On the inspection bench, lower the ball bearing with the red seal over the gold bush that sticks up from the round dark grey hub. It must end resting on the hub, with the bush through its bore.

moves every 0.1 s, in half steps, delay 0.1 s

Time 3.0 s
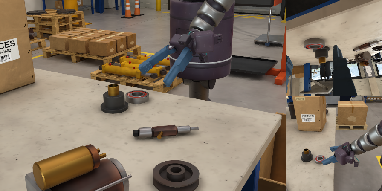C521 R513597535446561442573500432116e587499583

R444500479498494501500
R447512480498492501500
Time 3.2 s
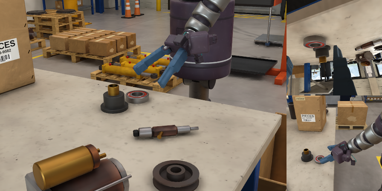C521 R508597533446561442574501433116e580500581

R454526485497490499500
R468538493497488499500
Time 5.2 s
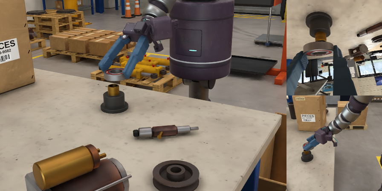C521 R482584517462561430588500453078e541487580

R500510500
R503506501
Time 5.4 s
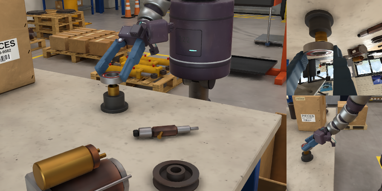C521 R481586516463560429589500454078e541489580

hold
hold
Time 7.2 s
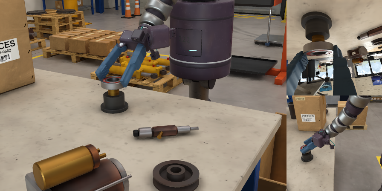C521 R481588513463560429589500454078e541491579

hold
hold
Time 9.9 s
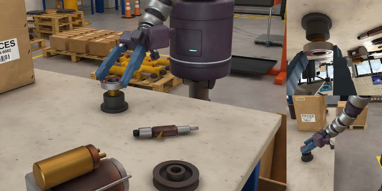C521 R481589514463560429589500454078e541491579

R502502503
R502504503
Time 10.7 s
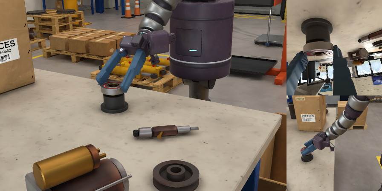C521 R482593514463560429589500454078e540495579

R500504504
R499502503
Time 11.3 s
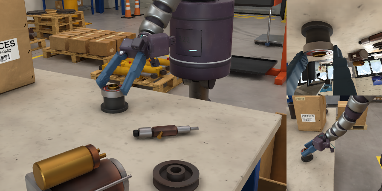C521 R481595514463560429589500454078e540497579

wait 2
R501498502500500500514
hold
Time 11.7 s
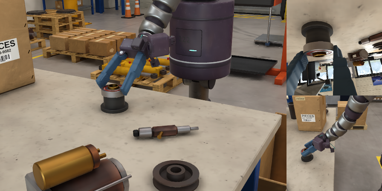C521 R482595514463560429589500454087e540497579

hold
hold
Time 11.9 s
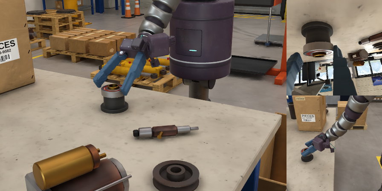C521 R482595514463560429589500454092e540497579

R501496502499500498513
R505492501
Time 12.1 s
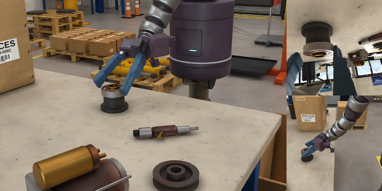C521 R482595514463560429589500454105e539497579

R511484503500500500500
R518472510
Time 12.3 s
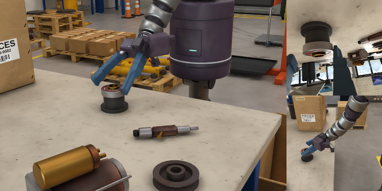C521 R483593514463560429589500454105e541496579

R519460521
R519446533503502501500
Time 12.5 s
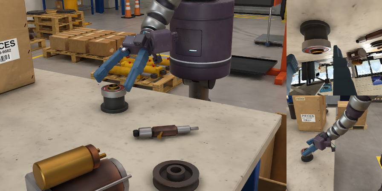C521 R485588517463561429589500454105e544493580

R522436538504502500500
R523438547508500498500
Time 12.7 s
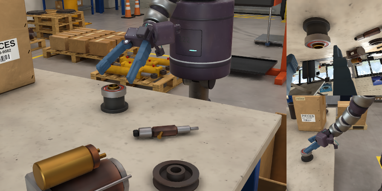C521 R488582521464562431589500454105e549486581

R522440545507500496500
R519456540
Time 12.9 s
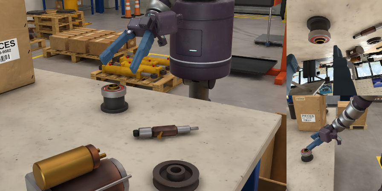C521 R490577526464564432589500454105e550478584

R514468524503500498500
R507486512
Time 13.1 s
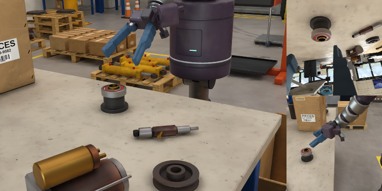C521 R491574528465565433589500454105e552474586

hold
R499496503
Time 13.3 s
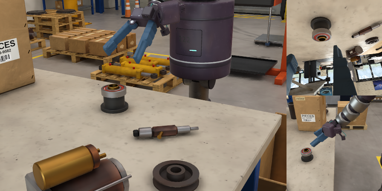C521 R492574529465565433589500454105e552473586

hold
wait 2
R499494503
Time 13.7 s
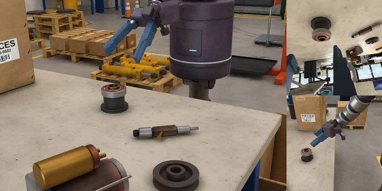C521 R491574529465566433589500454105e552473586

hold
hold
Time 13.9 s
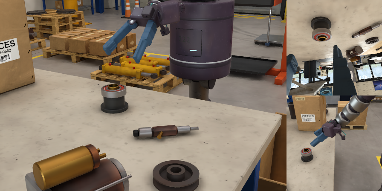C521 R491573529465566433589500454105e552473586

hold
hold
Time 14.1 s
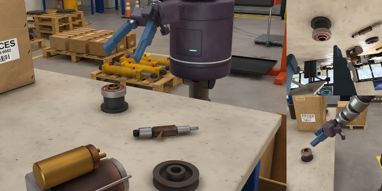C521 R491573529465566433589500454105e552473586

hold
hold
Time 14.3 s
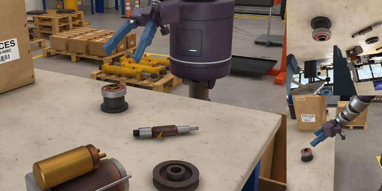C521 R491573529465566433589500454105e552473586

hold
hold
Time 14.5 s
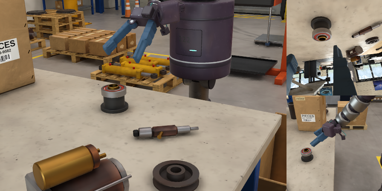C521 R491573529465566433589500454105e552473586

hold
hold
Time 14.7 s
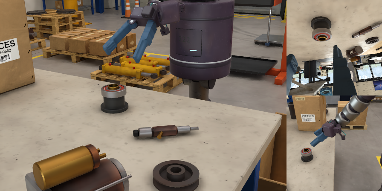C521 R491573529465566433589500454105e552473586

done
